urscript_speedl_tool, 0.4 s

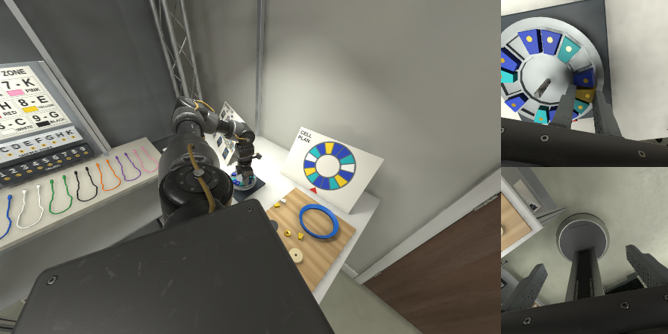R 268 388 -67, 0 100 0, 39 0 -92, 110. L -27 645 621, 0 100 0, 36 0 -93, 24. Base. Head 67 41. Camera 720, 0 66 75, 100 0 0

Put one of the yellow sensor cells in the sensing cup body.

speedl(in_tool([0.000, 0.000, 0.000, 0.00, 0.00, 0.00]), a=5) # right
rq_move(0) # right
speedl(in_tool([0.001, 0.002, -0.010, 0.00, 0.00, 0.00]), a=5) # left
rq_move(164) # left
set_base([0.000, 0.000, 0.000])
set_head([0.00, 0.00])
